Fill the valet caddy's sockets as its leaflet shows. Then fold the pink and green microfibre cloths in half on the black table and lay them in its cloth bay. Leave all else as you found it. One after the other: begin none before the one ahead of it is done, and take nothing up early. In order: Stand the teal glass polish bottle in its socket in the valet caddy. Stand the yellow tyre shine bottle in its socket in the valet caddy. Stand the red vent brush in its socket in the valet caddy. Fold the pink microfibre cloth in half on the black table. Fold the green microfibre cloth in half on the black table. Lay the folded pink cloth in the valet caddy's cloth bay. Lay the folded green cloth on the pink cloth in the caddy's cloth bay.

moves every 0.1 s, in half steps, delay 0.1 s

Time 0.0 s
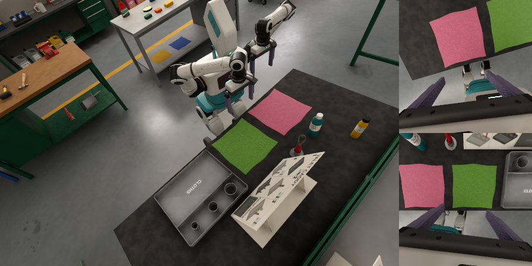C552 R512694434500600500416500446128e441644454 L551699501500600500416500446128e594649560

hold
R500496500 L500496500
R500486500e500486500 L500486500e500486500
R500472500e500470500 L500472500e500470500
R500460500e500460500 L500462500e500460500
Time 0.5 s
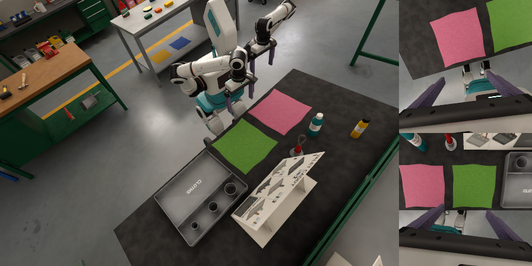C552 R512691434500600500416500446128e442641454 L551696501500600500416500446128e594646560

R500452500e502458502 L500452500e500458500
R500450500e502458502 L500450500e498458498
R500456500e500460500 L500456500e500460500
R500460500e500460500 L500460500e500460500
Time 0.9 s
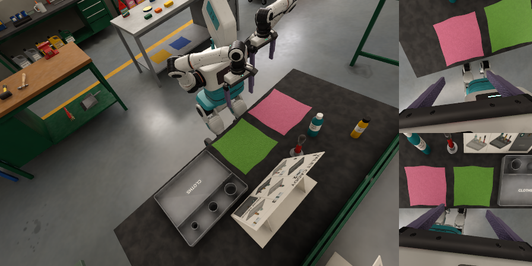C552 R512680434500600500416500446128e442632455 L551685501500600500416500446128e594636560

R500462500e500460500 L500462500e500460500
R500462500e500460500 L500462500e500460500
R500462500e500460500 L500462500e500460500
R500460500e500460500 L500460500e500460500
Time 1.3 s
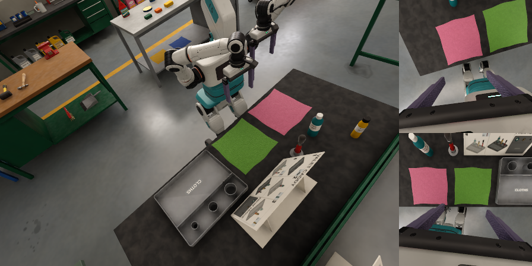C552 R512673434500600500416500446128e442625455 L551677501500600500416500446128e594630560

R500460500e500460500 L500460500e500460500
R500460500e500460500 L500460500e500460500
R500462500e500460500 L500460500e500460500
R500466500e498462498 L500466500e502462500
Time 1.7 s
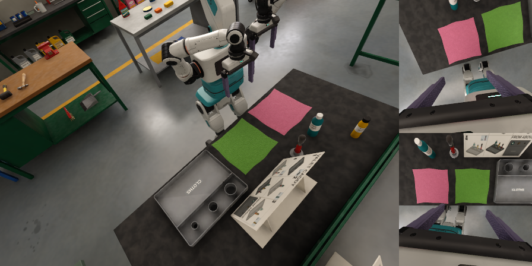C552 R512663434500600500416500446128e442616455 L551668501500600500416500446128e594621560

R500478500e497466496 L500478500e502466502
R500492500
hold
hold
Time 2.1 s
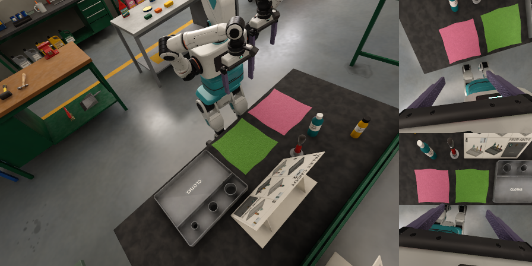C552 R512660434500600500416500446128e441609454 L551665501500600500416500446128e594614560

hold
hold
R500498500 L500498500
B500500496
B500500490
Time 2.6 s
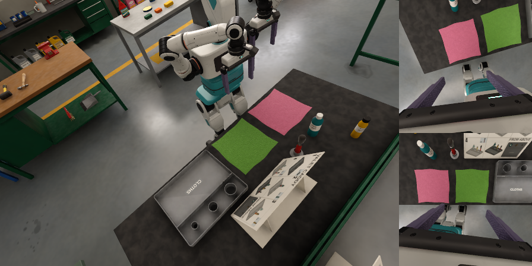C552 R511660434500600500416500446128e441609454 L551664501500600500416500446128e594614560

B500500482
B500500475
B500500468
B500500461
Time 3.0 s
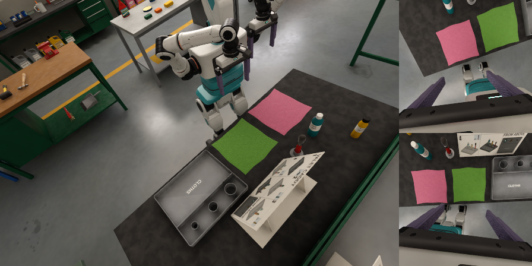C552 R503660433500600500412500452128e435609458 L548664496500600500412500452128e595614552

R498500500 B499500455
L498500498 B499500449
B500500443
B500500438
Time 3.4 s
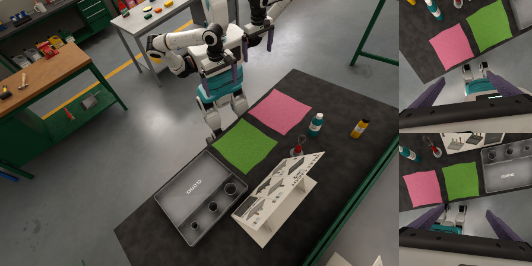C552 R489660432500600500406500465128e426609464 L541664489500600500407500464128e595614540

R500500498 B500500434
B500500430
B499500426
R498500500 B499500423
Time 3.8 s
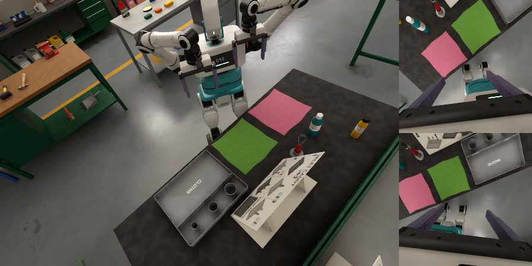C552 R462660434500600500401500488128e407609483 L527664477500600500401500488128e591614512

B500500421
B500500420
B499500419
B499500419
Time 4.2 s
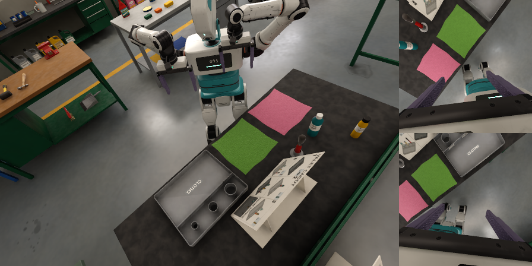C552 R436660444500600500401500513128e395609505 L509664469500600501401500513128e580614487

B500500419
B500500420
B499500421
B499500424
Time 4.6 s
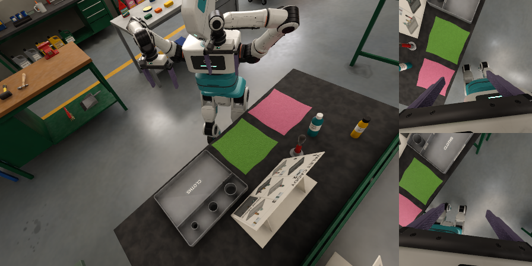C552 R413660460500600500407500537128e389609529 L491664466500600501407500537128e564614465

B500500427
B500500431
B500500435
B500500440
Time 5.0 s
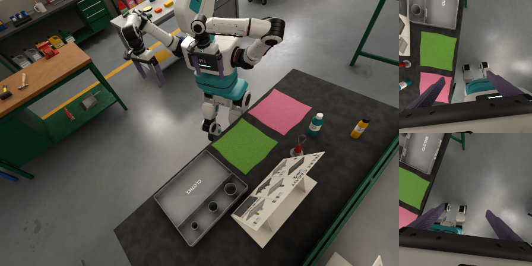C552 R397660477500600500417500556128e388609550 L474664467500600500417500556128e545614450

B499500445
R502500498 B499500451
B500500457
B500500463
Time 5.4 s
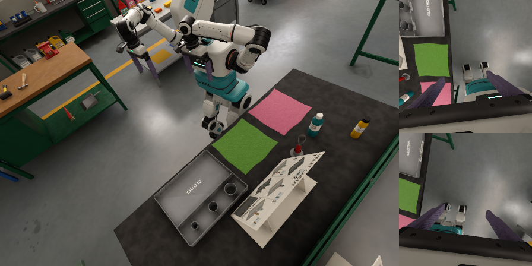C552 R389660492500600500427500568128e391609565 L463664470500600500427500568128e531614443

B500500470
B500500477
L502500500 B500500484
R502500498 L502500498 B500500491
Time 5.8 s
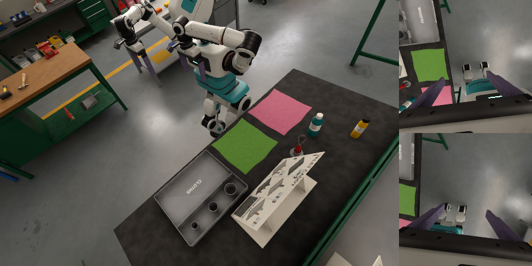C552 R385660499500600500432500573128e393609571 L458664472500600500432500573128e524614440

B502500497
B511500501
B525500502
B539500503
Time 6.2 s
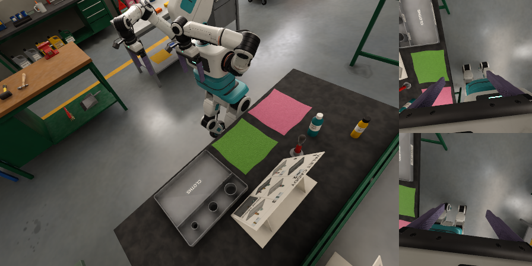C552 R383659498500600500433500574128e392609571 L456664470500600500433500574128e521614438

B549500503
B556501504
L500500500 B559501504
B559500504
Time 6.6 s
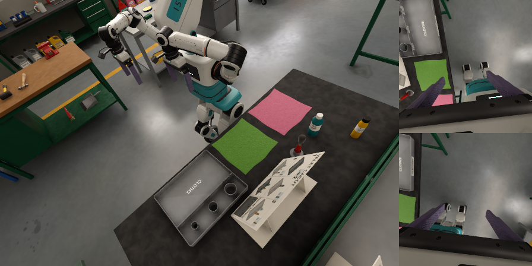C552 R364660479500600500432500573128e371609552 L437664452500600500432500573128e503614420

B556500504
B549500503
B539500502
B527500502
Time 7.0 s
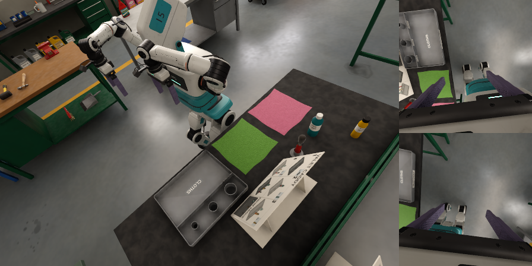C552 R349660464500600500431500573128e358609538 L422664437500600501431500572128e490614408

B513500501
B502500503
B499500510
B499500520
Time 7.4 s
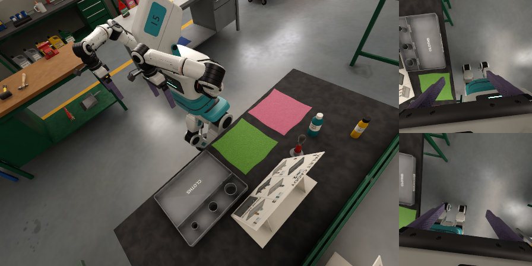C552 R346660460500600500430500572128e352609533 L419664434500600501430500572128e485614403

B500500530
B501500539
B501500547
R502500498 L502500500 B501500554
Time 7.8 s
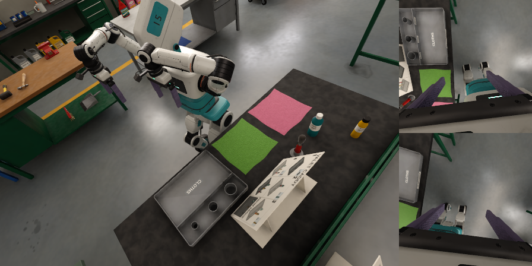C552 R353660448500600500422500563128e350609521 L428664431500600500422500563128e498614409

B501500561
B500500567
B500500572
B500500576
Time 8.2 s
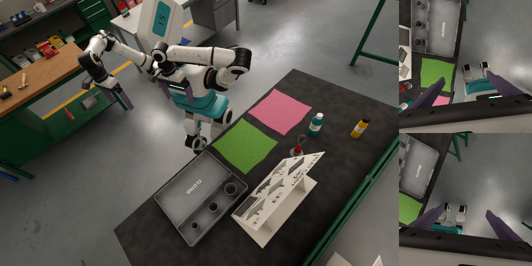C552 R364660432500600500412500548128e348609506 L442664429500600500412500548128e512614417

B500500578
B501500578
B501500577
B500500576
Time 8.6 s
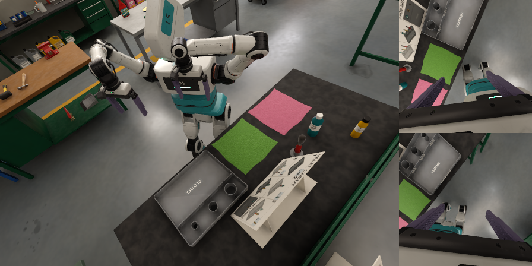C552 R387660412500600500403500523128e353609477 L462664430500600500403500523128e535614440

B500500574
B500500569
B500500564
B500500558
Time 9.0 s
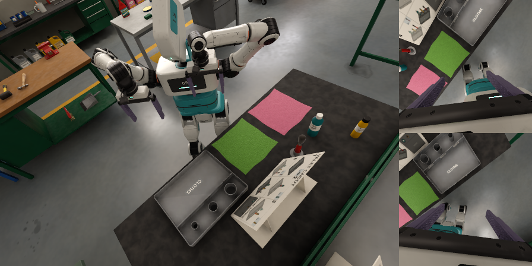C552 R409660402500600500400500501128e361609457 L478664435500600500400500501128e547614461

B501500550
B501500542
B500500534
B500500525
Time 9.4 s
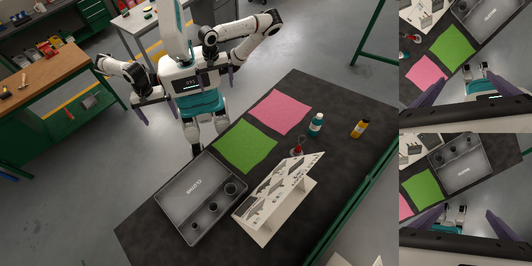C552 R423660397500600500401500488128e368609446 L487664440500600500401500488128e552614475

R498498500 B500500514
L498500498
L498500498
R498500500
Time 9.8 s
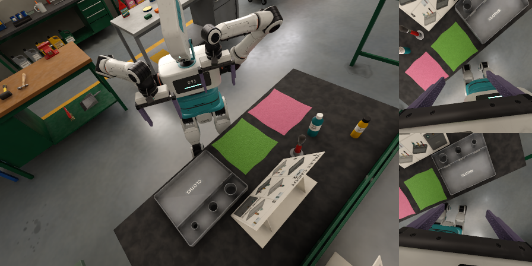C552 R425659397500600500401500485128e370609444 L489664441500600500401500485128e552614477

hold
hold
hold
L522510488498506500464
L548522473496512499500
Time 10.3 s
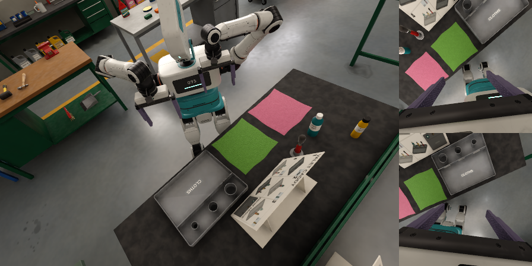C552 R425659397500600500401500485128e369609444 L489665441500600500401500486128e554615477

L567534465494516499500
L578538461490518500500e556548514
L586542461488516500500e557554524
L591544464487512498500e559560530
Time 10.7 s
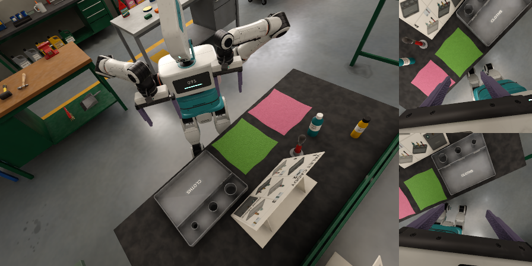C552 R425659397500600500401500485128e369609444 L505672433499600494400499498092e566626480

L596544468485508499500e555566534
L596544472485506499500e553572541
L595544476484502499500e548576548
L596544482482498499500e540578551
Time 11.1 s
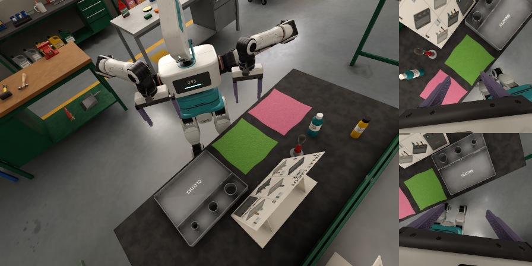C552 R425660397500600500401500485128e369610444 L523681427498599485400499504092e575638486

L597542486482494499500e535582556
L600544489481490497500e528586560
L601544495481488497500
L600542499479484498500
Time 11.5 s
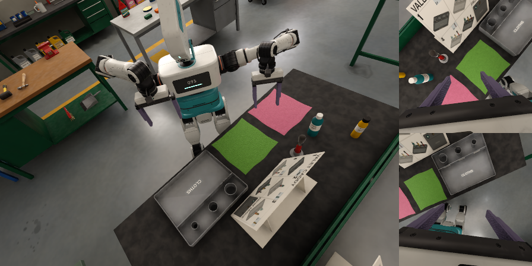C552 R425659397500600500401500485128e369609444 L545691423499596471400499501092e584657499

L600542503479480498500
L601540507479478496500
L602540511478476494500
L600538514478474494500e474590558
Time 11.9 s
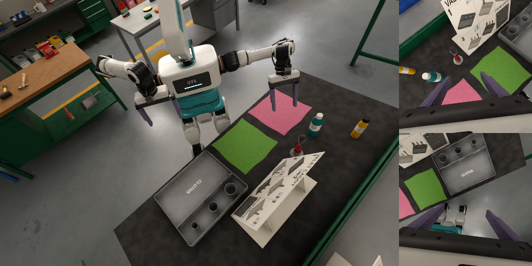C552 R425659397500600500401500485128e369609444 L570702424506589455401500485092e583683518

L599538516478472494500e468588555
L595536519478470492500e463574552
L583530521482472491500e465558543
L571524519484476493500e468546535
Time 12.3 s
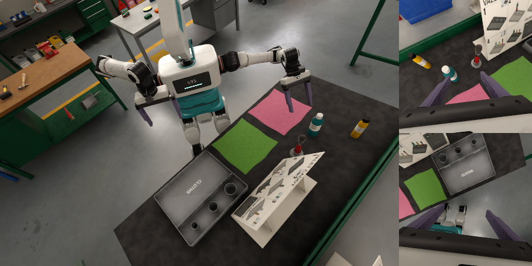C552 R425660397500600500401500485128e369609444 L592710428521580444407500464092e575700529

L556520514489480494500e475534527
L539514511491486496500
L520506506495492497500
L507502503
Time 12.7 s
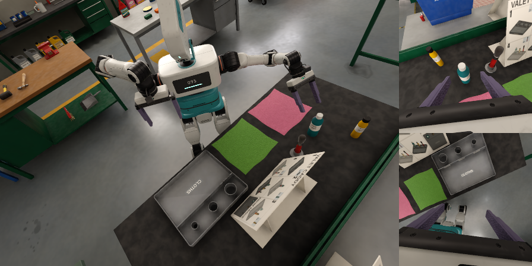C552 R425659397500600500401500485128e369609444 L602714431531575441412500453092e571705533

hold
hold
hold
L506516491
L512536479
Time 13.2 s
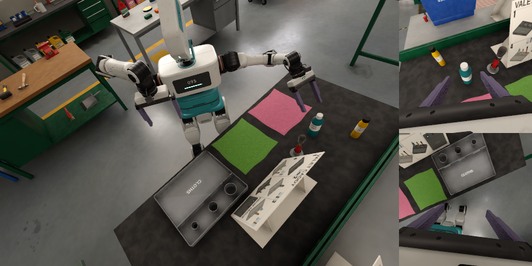C552 R425659397500600500401500485128e369609444 L603715431532574441412500452092e571705533

L519554470
L522562465e511468506
L522562465e518450507
L520558466e522448496
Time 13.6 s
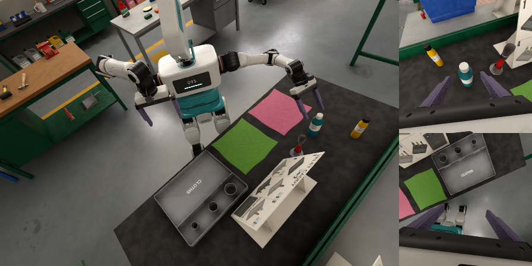C552 R425660397500600500401500485128e369609444 L607725425532574441412500452092e572701534

L520554464e524448485
L518550466e523452479
L513540473e519458480
L509528482e515466481
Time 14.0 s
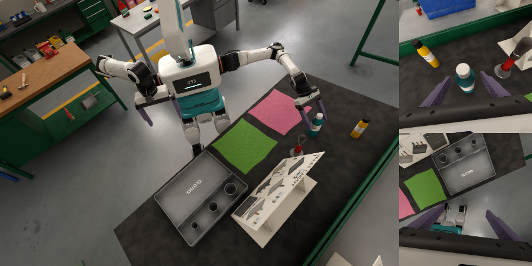C552 R425659397500600500401500485128e369609444 L611739417532574441412500452092e578688530

L504514491500500502500
hold
hold
hold
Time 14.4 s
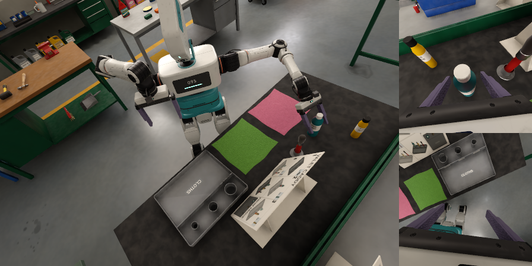C552 R425659397500600500401500485128e369609444 L612741415532575442412500452092e579685528

hold
L500500500500500500492
hold
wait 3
L500500500500500500492
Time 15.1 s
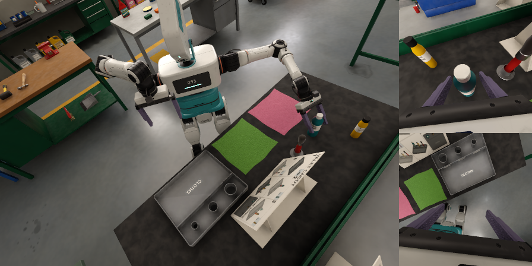C552 R425659397500600500401500485128e369609444 L612741415532575442412500452084e579686528

hold
L500500500500500500492
hold
L500500500500500500492
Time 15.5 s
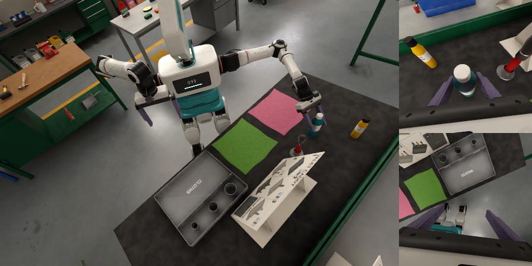C552 R425659397500600500401500485128e369609444 L612741415532575442412500452068e579686528

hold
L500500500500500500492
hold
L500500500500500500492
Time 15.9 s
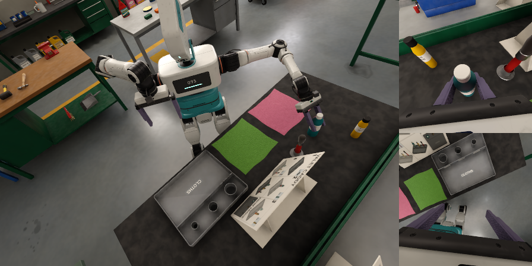C552 R425659397500600500401500485128e369609444 L612741415532575441412500452052e579686528

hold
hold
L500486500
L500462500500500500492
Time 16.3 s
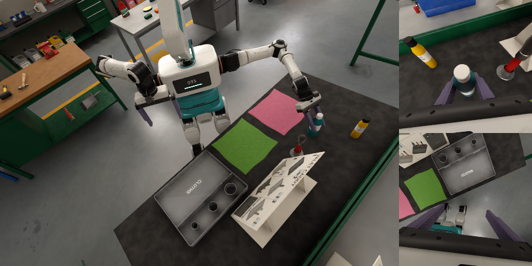C552 R425660397500600500401500485128e369609444 L612741415532575442412500452050e579685528

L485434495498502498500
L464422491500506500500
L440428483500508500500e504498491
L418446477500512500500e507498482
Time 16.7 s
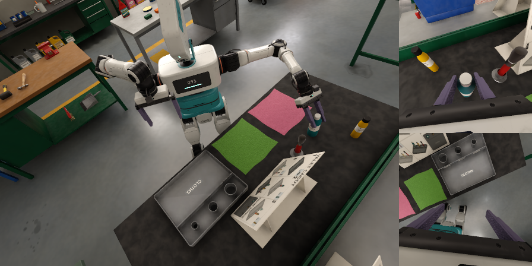C552 R425659397500600500401500485128e369609444 L607727413530574440411500455047e580685528

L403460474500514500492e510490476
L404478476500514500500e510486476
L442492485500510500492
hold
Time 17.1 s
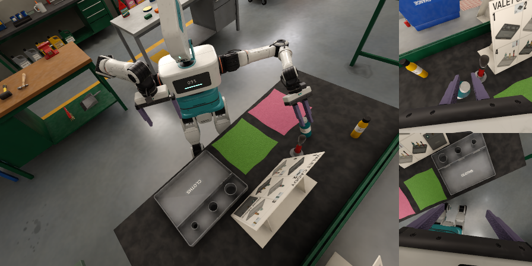C552 R425659397500600500401500485128e369610444 L587720408525574438407501464028e582683523

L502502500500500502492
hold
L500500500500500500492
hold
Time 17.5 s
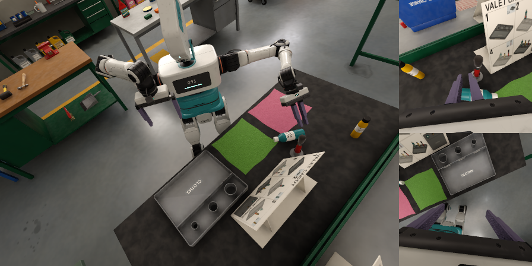C552 R425659397500600500401500485128e369610444 L587720408524575438407500464020e582682523

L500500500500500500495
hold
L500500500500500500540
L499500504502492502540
